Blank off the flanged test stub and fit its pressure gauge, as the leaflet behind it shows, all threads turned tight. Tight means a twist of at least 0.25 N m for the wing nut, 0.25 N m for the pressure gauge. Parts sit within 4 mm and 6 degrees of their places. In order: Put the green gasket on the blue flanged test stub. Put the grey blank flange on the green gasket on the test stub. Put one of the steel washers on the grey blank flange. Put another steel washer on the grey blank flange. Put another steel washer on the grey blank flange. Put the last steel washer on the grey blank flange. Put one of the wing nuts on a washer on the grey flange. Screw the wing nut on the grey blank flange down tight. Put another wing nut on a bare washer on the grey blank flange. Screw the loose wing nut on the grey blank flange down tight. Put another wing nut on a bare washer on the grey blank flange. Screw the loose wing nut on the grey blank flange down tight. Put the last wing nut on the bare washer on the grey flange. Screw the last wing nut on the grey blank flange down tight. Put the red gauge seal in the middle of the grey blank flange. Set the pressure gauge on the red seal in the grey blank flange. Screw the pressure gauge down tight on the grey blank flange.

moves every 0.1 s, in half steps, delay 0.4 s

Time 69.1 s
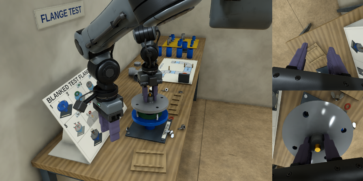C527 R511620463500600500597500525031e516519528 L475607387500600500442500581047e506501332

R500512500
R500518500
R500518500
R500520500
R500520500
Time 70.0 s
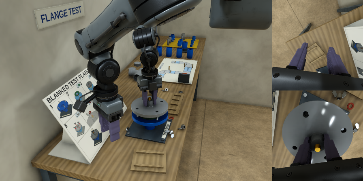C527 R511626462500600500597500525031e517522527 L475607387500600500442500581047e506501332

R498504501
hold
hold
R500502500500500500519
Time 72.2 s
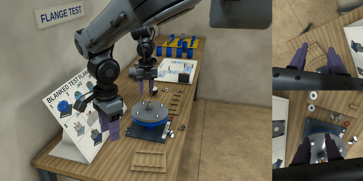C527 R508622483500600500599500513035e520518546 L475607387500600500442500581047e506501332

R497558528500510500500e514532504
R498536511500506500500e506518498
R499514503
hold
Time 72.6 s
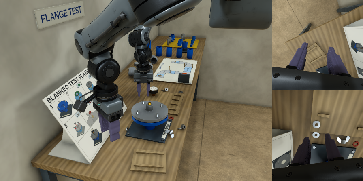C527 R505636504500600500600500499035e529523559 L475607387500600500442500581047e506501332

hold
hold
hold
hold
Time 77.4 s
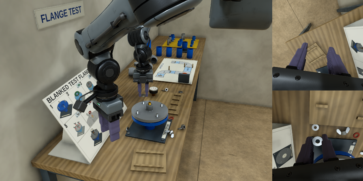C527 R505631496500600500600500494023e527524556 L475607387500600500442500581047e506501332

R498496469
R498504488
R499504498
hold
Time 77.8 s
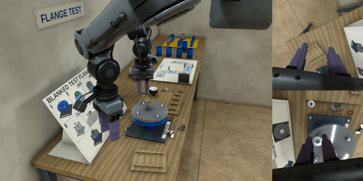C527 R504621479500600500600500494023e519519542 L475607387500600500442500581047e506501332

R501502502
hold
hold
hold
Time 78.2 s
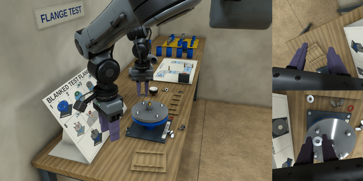C527 R504620474500600500600500494023e518520539 L475607387500600500442500582047e506501332

R501508502
R501516504
R502526506
R500532506
R499530504
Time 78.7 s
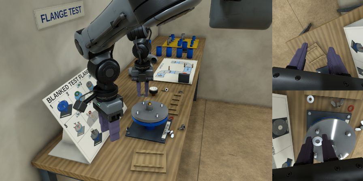C527 R504621475500600500600500494023e519520539 L475607387500600500442500581047e506501332

R501526502
R501522502
R501518502
R500514500e500504494
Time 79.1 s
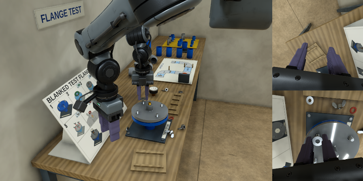C527 R504627476500600500600500494023e519523539 L475607387500600500442500581047e506501332

R499510498e498500494
hold
R500502500
hold
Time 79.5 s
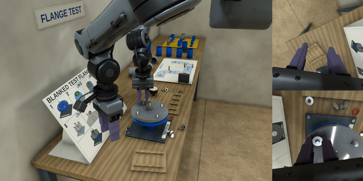C527 R504631476500600500600500494023e520526538 L475607387500600500442500581047e506501332

hold
R500502500500500500512
hold
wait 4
R503498501
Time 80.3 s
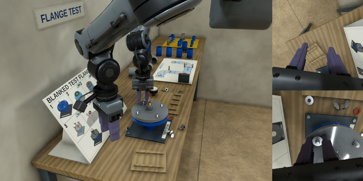C527 R504632476500600500600500494023e520526538 L475607387500600500442500581047e506501332

R503490501
R498482513500504500500
R493476536500508500500
R491488565500514500500
R488514589500520500500
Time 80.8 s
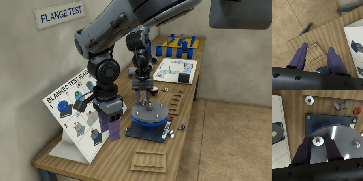C527 R504632476500600500600500494035e520526538 L475607387500600500442500581047e506501332

R491546584500522500500
R497574558500522500500e526534525
R501578527500520500500e517540500
R502562506500516500500e511538490
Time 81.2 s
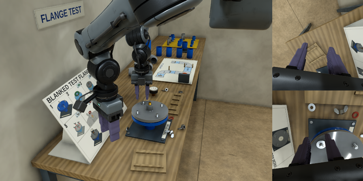C527 R503628484500600500599500488035e522523545 L475607387500600500442500581047e506501332

R503538497e504524488
R501516497
hold
hold
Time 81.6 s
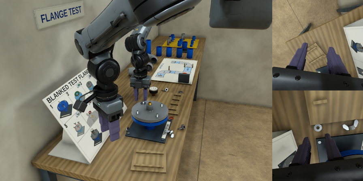C527 R502642497500600500596500472035e527530552 L475607387500600500442500581047e506501332

hold
R500512500500502500500
R500528500
R502542499
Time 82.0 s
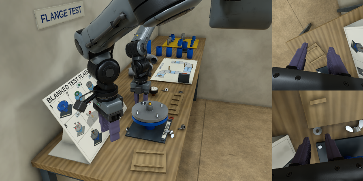C527 R502647497500600500595500468035e528533550 L475607387500600500442500581047e506501332

R500548500
R500538500
R500522500
R500510500
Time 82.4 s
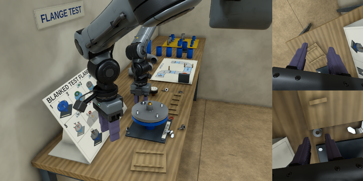C527 R502651497500600500595500467035e528535549 L475607387500600500442500581047e506501332

hold
R500502500500500500465
hold
hold
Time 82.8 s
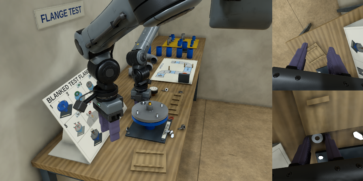C527 R502658497500600500595500467035e529540546 L475607387500600500442500581047e506501332

hold
hold
hold
R500500500
R500494500
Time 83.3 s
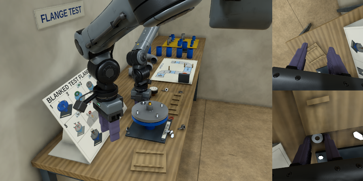C527 R502658497500600500595500467026e529540546 L475607387500600500442500581047e506501332

R500482500
R500466500
R500462500
R501470502e493478511
R500480500
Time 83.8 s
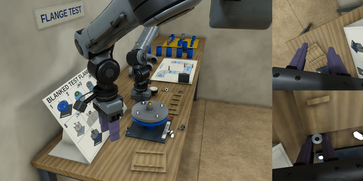C527 R502657497500600500595500468023e529539546 L475607387500600500442500581047e506501332

hold
hold
hold
hold
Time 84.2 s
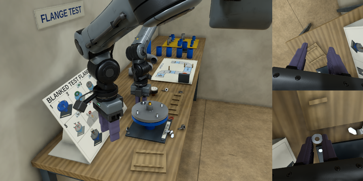C527 R502651497500600500595500467023e528535549 L475607387500600500442500581047e506501332

R501484502
R503464503
R508436499
R518416485500500500500
R533410461e487460505
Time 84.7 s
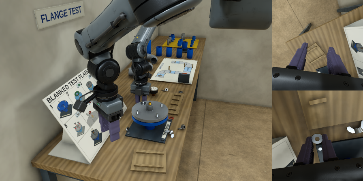C527 R502649497500600500595500467023e528534549 L475607387500600500442500581047e506501332

R545418440e477462483
R551430421
R555444413e467478440
R556464411e465482423
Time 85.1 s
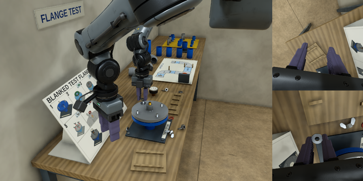C527 R504636496500600500595500468023e528528554 L475607387500600500442500581047e506501332

R550484419e472492425
R537500441500500500500
R522510465
R511514483
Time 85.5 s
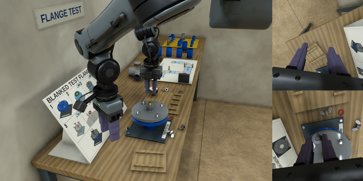C527 R515620480500600500595500468023e522521547 L475607387500600500442500581047e506501332

R502510495
R500504500
hold
hold
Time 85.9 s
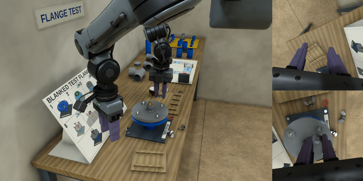C527 R523619467500600500595500468023e518522534 L475607387500600500442500581047e506501332

hold
R501508502
R501516504
R504526505498500501500
R503532508
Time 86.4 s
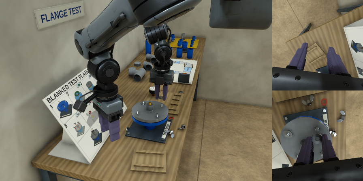C527 R524621466500600500595500468023e518523533 L475607387500600500442500581047e506501332

R502530506
R501526502
R500522500
R501518502
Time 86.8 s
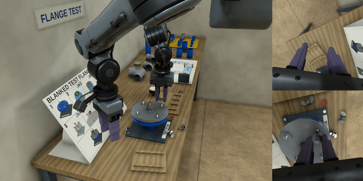C527 R524624467500600500595500468023e519525534 L475607387500600500442500581047e506501332

R500514500
R500510500
hold
R500502500
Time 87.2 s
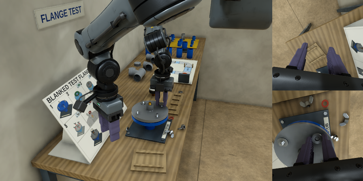C527 R524630467499600499595500468023e520529534 L475607387500600500442500581047e506501332

hold
hold
R500502500498500501512
hold
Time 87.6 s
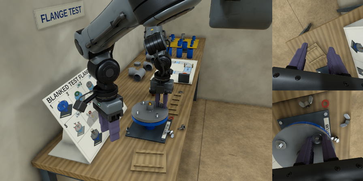C527 R524632467500600499595500468023e520530534 L475607387500600500442500581047e506501332

hold
hold
hold
hold
R498498501
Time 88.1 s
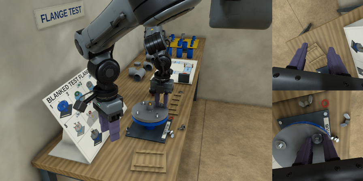C527 R524632467500600499595500468034e521530534 L475607387500600500442500581047e506501332

R501490502
R506480513
R515474531
R527480560e509476556
R539496588502500499500
R549510606
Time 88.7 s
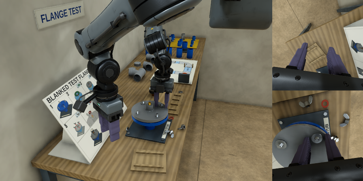C527 R525631468499600499595500468035e521529535 L475607387500600500442500581047e506501332

R554522613
R554528615
R554530615e592508612
R554532613e620518615
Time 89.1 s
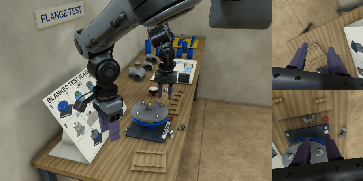C527 R530627480499600499595500468035e523525546 L475607387500600500442500581047e506501332

R554534613e643518607
R554534615e648504593
R552534615e644490575
R551534611e633482556
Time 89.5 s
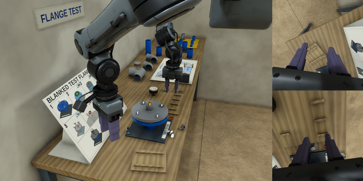C527 R543634508500600499595500468035e538526570 L475607387500600500442500581047e506501332

R549532606e617476538
R541526588e594482522
R530518562e567490511
R516512535502500499500
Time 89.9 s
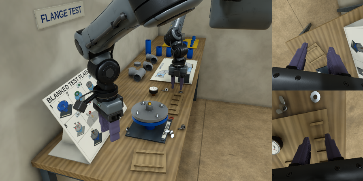C527 R555641533500600499595500467035e570527591 L475607387500600500442500581047e506501332

R505504513
hold
hold
hold
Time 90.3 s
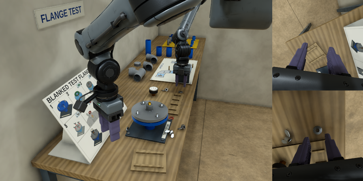C527 R562646549500600499595500468035e591523597 L476607387500600500442500581047e506501332

R500514500
R500530500
R501542497
R501548497
R500536500
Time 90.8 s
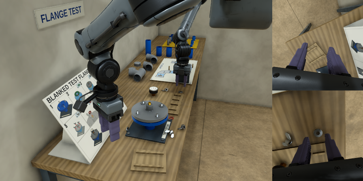C527 R563647551500600500595500467035e592523597 L475607387500600500442500581047e506501332

R500522500
hold
hold
R500502500500500500465
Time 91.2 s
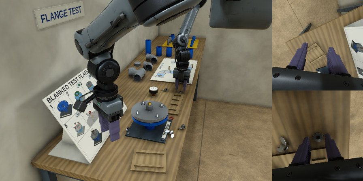C527 R563655550500600500595500467035e588528595 L475607387500600500442500581047e506501332

hold
hold
hold
hold
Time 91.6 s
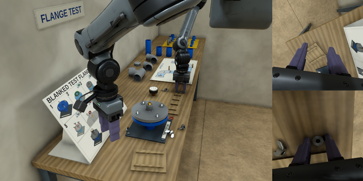C527 R563658551500600500595500467035e588530594 L475607387500600500442500581047e506501332

hold
R501498497
R501494497
R500482500
R499466503
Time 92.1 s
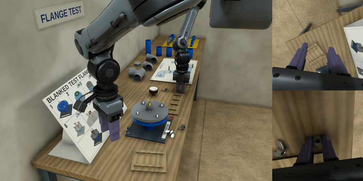C527 R563658551500600500595500467023e588530594 L475607387500600500442500581047e506501332

R501464502
R500470500
R499480498
hold
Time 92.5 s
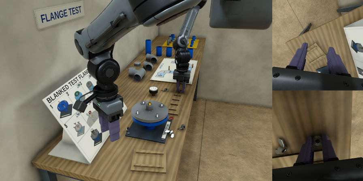C527 R563655550500600500595500468023e588529595 L475607387500600500442500581047e506501332

hold
hold
hold
R493494486
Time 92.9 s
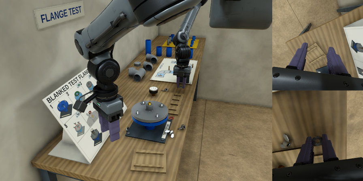C527 R563649550500600500595500467023e591525597 L475607387500600500442500581047e506501332

R483484463e472504497
R471472434e451512492
R461464412e430524480
R454460397e409530470
R450456390e396534456
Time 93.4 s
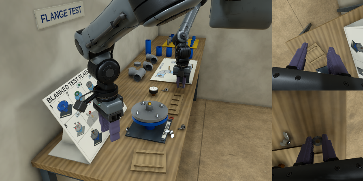C527 R562648548500600500594500467023e591525596 L476607387500600500442500581047e506501332

R451456390e389534441
R451458390500500500500e384528428
R449458389e384524415
R451458388e379506402
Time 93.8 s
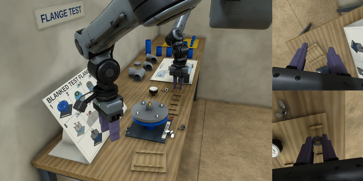C527 R553640529500600500595500467023e576530592 L475607387500600500442500581047e506501332

R450460386e369472389
R451460388e375446382
R449462389e396440377
R450464386e420444377
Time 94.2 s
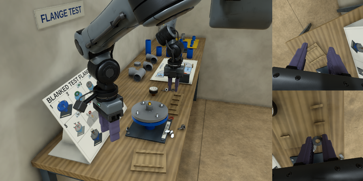C527 R543631504500600500595500468023e551536577 L475607387500600500442500581047e506501332

R451468383e440452381
R452472385498500501500e458458383
R454484391e474474395
R455496401e489494407
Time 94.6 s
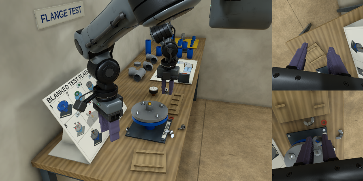C527 R531622480500600500595500468023e525527550 L475607387500600500442500581047e506501332

R466508425
R480516454
R492516482
R498512494
